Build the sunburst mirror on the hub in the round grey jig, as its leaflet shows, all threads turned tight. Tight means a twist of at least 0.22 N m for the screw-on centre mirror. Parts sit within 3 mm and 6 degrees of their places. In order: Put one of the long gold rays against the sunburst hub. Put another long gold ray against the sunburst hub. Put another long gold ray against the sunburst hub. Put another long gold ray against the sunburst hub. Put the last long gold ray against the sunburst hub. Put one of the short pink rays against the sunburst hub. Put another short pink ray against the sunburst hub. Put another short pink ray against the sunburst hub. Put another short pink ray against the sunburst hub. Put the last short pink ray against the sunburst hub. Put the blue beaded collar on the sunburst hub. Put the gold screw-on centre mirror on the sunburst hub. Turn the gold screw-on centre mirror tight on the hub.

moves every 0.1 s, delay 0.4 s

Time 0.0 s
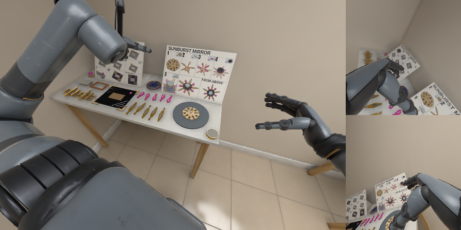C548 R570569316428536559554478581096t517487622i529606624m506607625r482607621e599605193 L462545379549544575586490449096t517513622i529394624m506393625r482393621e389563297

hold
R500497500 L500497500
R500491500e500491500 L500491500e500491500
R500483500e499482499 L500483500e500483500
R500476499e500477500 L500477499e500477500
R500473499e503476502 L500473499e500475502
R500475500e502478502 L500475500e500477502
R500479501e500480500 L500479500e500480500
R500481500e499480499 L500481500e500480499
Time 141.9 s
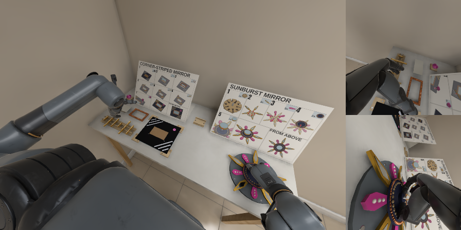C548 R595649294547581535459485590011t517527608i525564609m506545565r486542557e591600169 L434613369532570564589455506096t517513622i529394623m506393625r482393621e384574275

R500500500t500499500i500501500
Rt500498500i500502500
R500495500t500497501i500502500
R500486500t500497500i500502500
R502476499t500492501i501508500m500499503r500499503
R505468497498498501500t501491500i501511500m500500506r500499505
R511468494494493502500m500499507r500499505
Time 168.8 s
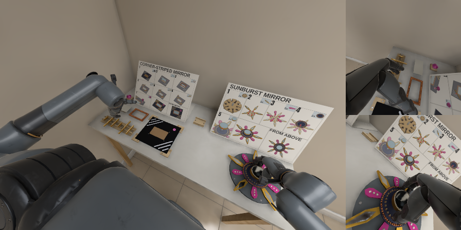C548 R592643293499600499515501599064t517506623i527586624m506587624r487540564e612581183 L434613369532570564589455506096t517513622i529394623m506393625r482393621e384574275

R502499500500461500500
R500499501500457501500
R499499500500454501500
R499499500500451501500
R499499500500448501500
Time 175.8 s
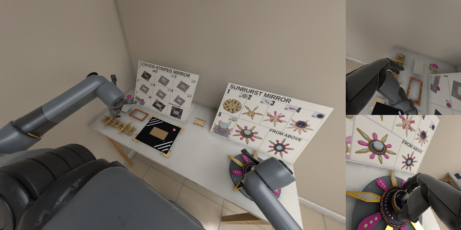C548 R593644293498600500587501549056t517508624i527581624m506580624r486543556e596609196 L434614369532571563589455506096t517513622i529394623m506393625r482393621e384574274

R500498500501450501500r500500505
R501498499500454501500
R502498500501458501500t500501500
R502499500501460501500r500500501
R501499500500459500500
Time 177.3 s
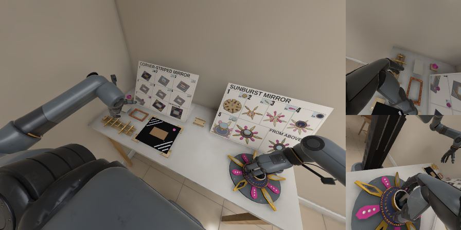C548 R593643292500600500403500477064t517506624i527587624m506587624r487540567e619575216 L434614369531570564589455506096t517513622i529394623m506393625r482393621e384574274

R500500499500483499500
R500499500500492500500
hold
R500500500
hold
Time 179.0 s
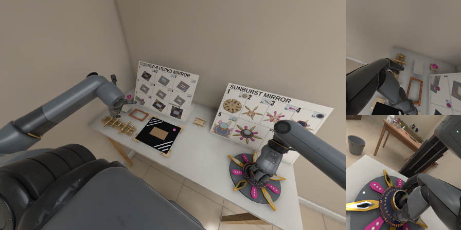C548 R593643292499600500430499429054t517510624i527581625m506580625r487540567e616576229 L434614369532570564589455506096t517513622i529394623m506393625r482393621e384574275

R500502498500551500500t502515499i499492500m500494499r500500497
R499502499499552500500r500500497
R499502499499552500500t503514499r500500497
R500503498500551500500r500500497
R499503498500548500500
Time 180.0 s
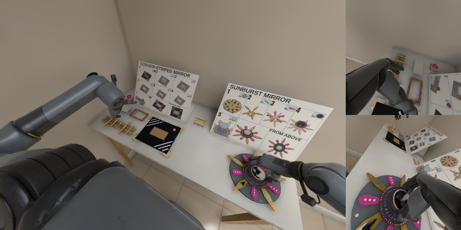C548 R593644293500600498455502589051t516511624i527579625m506578624r487541558e618568189 L434614369532570564589455506096t517513622i529394623m506393625r482393621e384574275

R499502500500552500500
R498502501500552500500
R498502502499551500500 L499500500
R499502502499551500500
R499502502499547500500t504515498r500501500 L500501501
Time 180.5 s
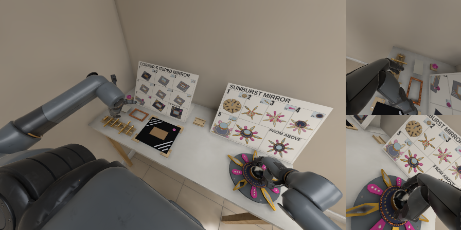C548 R593644293497600498531503595051t516511624i526579625m506578624r487542557e611582183 L434613369532570564589455506096t517513622i529394623m506393625r482393621e384574275

R499502502499538500500
R499502502499525499500
R499502502499512499500
R499501502500503500500
L501500501
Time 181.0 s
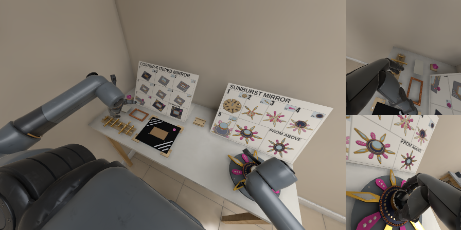C548 R594644293497600501596503527051t516511623i526579625m506578624r486543556e595610199 L434613369532570564589455506096t517513622i529394623m506393625r482393621e384574275

Rt505515499
R500500501500500500500
hold
hold
hold
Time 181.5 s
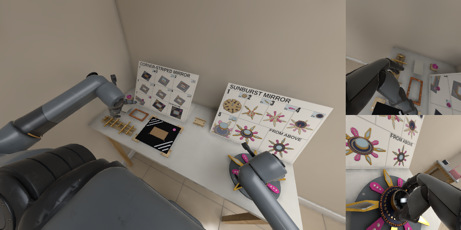C548 R593644293498600502598502517051t516511623i526579625m506578624r486543556e592612202 L434613369532570564589455506096t517513622i529394623m506393625r482393621e384574275

R500501502t502509500i500496500m500497500
R499502503499498501500t500502500i500499500m500499500
R499502503500493501500t500499500i500501500m500501500
R499501503500486500500t500499500i500502500m500502500
R499500502500470499500t501498500i500502500m500502500
R499499500501455499500t500498500i500503500m500502500e527466464
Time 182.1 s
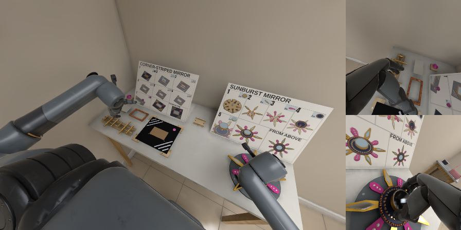C548 R594644293498600501598502518052t517510623i526579625m506578624r486543556e593612201 L434613369532570564589455506096t517513622i529394623m506393625r482393621e384574275

R499499498501448499500t500495500i501506500m500506500r500499503
R499498498501446499500t500497500m500506500r500498506
R499498499500446500500t500499500r500497507
R499498500500447500500t500501500r500498506e527442490
R500499500501450500500r500499504
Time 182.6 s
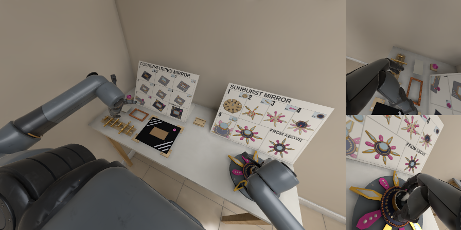C548 R593644293498600500582501557057t517508623i527582625m506581624r486543556e600604191 L434613369532570564589455506096t517513622i529394623m506393625r482393621e384574274

R502499500501454501500r500500503
R502498500501457501500
R502498500500460500500
R501499500500460500500
R500499500500458501500
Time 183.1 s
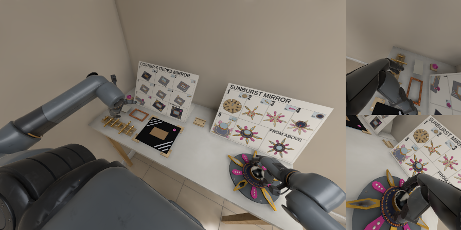C548 R592644293500600499498501600064t517506623i527587625m506587624r487540565e614577183 L434614369532570564589455506096t517513622i529394623m506393625r482393621e384574274

R499499500500454501500
R499499501500450501500
R499499501500447501500
R499499501500446500500
R499499500499446500500
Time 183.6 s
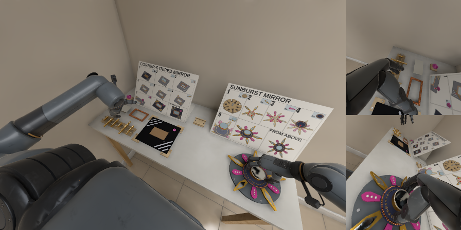C548 R593644292500600500422500563064t517506623i527587625m506587624r487540567e620567198 L434614369532570564589455506096t517513622i529394623m506393625r482393621e384574275

R499499500499446500500
R499500500499448499500
R500500500499458499500
R500499500499469499500e495498521
R500499500500482500500
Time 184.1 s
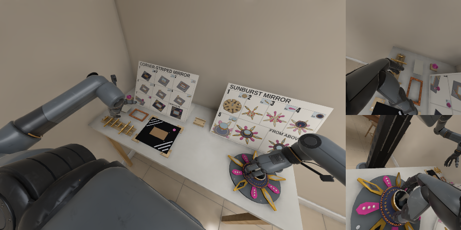C548 R593644292499600501405499469064t517506623i527587625m506587624r487540567e618575220 L434614369531570564589455506096t517513622i529394623m506393625r482393621e384574274

R499500500500492500500
hold
R500500500
hold
hold
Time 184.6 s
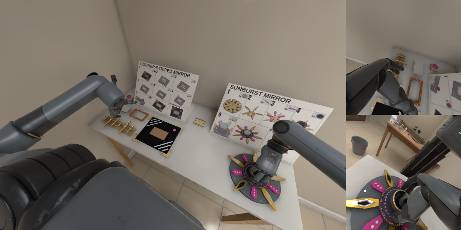C548 R593643292499600500437500422064t517506623i527587625m506587624r487540567e616575230 L434614369532570564589455506096t517513622i529394623m506393625r482393621e384574274

Rt500506500i500495500m500495500
hold
Rm500495500
R500500500500502500500t499500500i500495500m500495500
R500500500500506500500t500499500i500495500m500495500
R500500500500513500500i500500499m500495500
R500501500500525500500t500503500i500499500m500499500
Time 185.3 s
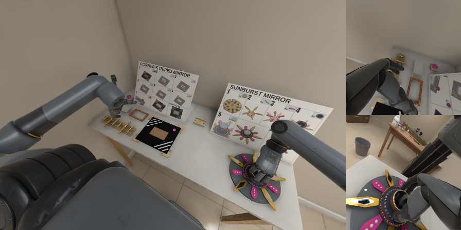C548 R593644293499600500439500421056t517510624i527583625m506583624r487540567e616575230 L434614369532570564589455506096t517513622i529394623m506393625r482393621e384574275

R500501500500540500500t501509500i500497500m500498500r500500498
R501501499500549500500t501514499i500494500m500496499r500500497
R500502499500551501500t501514499m500495499
R500502499500551501500t502514499i499492500m500493499r500500497
R499501499500552500500m500493499r500500497
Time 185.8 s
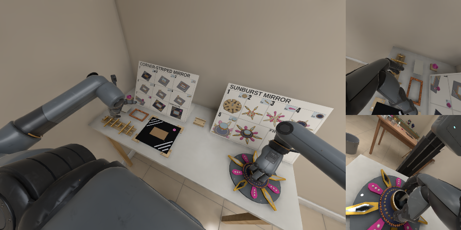C548 R593644293500600500418500442053t516510623i527581624m506579624r487540566e617576223 L434614369532570564589455506096t517513622i529394623m506393625r482393621e384574274

R499502499499551500500i499492499
R500502498499552501500r500500497
R500502498500551500500 L500500500
R499502499500546500500
R498502499500543501500r500501498
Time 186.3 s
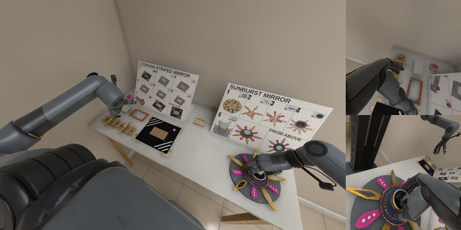C548 R593644293501600499406501534051t516512624i526579625m506578624r487540562e619572201 L434614369532570564589455506096t517513622i529394623m506393625r482393621e384574275

R498503499500543501500
R497503499500544500500
R498503500500548500500t503515499i499494500r500501498
R499502500500550500500
R499502500500552500500
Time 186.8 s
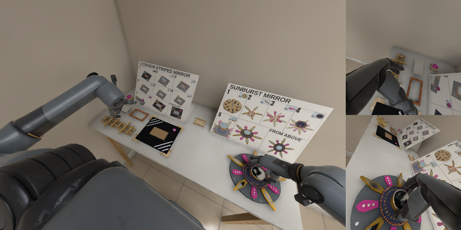C548 R593644293500600498460502592050t516511624i527579624m506578624r487540559e618569188 L434614369532570564589455506096t517513622i529394623m506393625r482393621e384574275

R499503501500552500500
R499503501500552500500
R499502502499550500500
R499502502499543500500
R499502501499534500500
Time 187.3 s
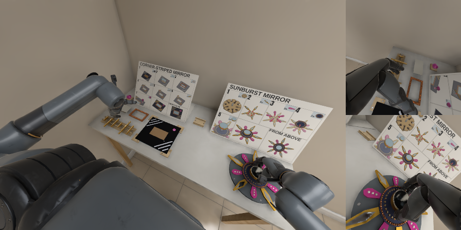C548 R593644293498600499547502588051t516511624i526579625m506578624r487542556e607591184 L434614369532570564589455506096t517513622i529394623m506393625r482393621e384574275

R499502501499520500500
Rt505515498r500501500
hold
hold
R500500501500500500500
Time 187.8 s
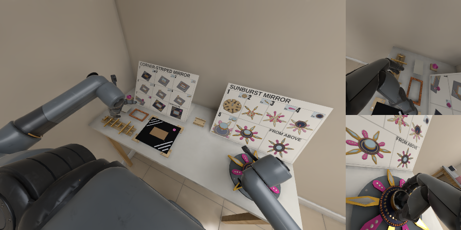C548 R594644293497600501597502524051t515511624i526579625m506578624r487542556e593612200 L434614369532570564589455506096t517513622i529394623m506393625r482393621e384574275

hold
R500501501
hold
Rt503514499m500495499
R500501502t501506500i500497500m500498500
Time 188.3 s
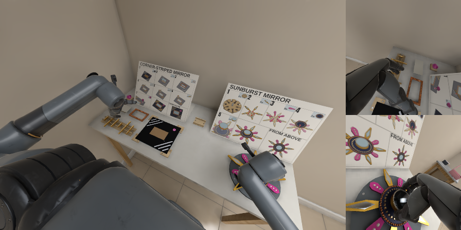C548 R594644293498600501598502518051t517511623i526579625m506578624r486543556e592613202 L434614369532570564589455506096t517513622i529394623m506393625r482393621e384574275

R499502502500499501500t500499500i500501500m500501500
R499502502500495500500t500499500
R499502502500490500500t500499500i500502500m500502500
R499501501500476500500t500498500i500502500m500502500
R499499500500459499500t500496500i500504500m500504500e526470466
R499498499501449499500t500496500i501506500m500508500r500498504
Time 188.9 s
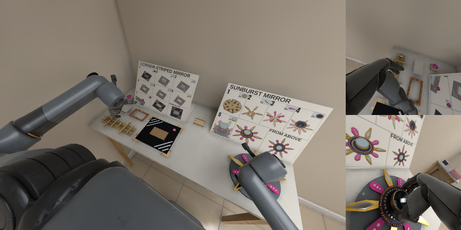C548 R594644293498600501598502519053t516510623i527580625m506579624r486543556e592613201 L434614369532570564589455506096t517513622i529394623m506393625r482393621e384574275

R499499498501446499500t500498500m500507500r500497506
R499498499500446500500m500504500r500498508
R499498500500447500500t500501500e528443487
R500498501501450500500m500499500r500500504
R501499500501453500500
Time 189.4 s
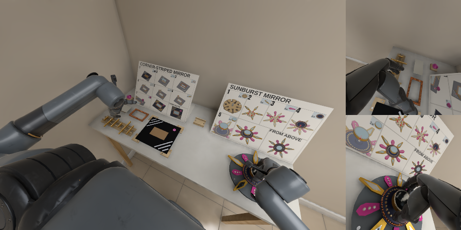C548 R593644293499600500558500581064t516506623i527586625m506587624r487541560e604596185 L434614369532570564589455506096t517513622i529394623m506393625r482393621e384574275

R501498500501456501500r500500502
R502498500500459501500
R502499500500461500500
R501500500500458500500
R499499500499455501500
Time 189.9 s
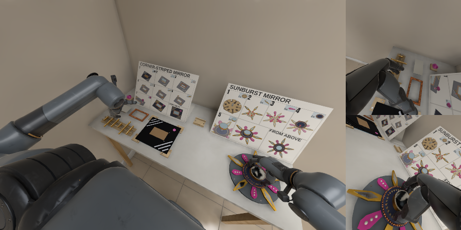C548 R592644292500600500470500595064t516506623i527587625m506587624r487540566e617569186 L434614369532570564589455506096t517513622i529394623m506393625r482393621e384574275

R498498501499452501500
R499499501499449501500
R499499501500446500500
R499499500499446500500
R499499500499446500500
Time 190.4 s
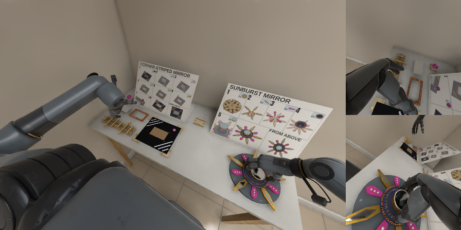C548 R593644292501600500415501552064t516506623i527587625m506587624r487540567e620567197 L434614369531570564589455506096t517513622i529394623m506393625r482393621e384574275

R499500500499447500500
R499500501499454499500
R499499501499465499500
R500499500499478499500e497497516
R500500499499490499500
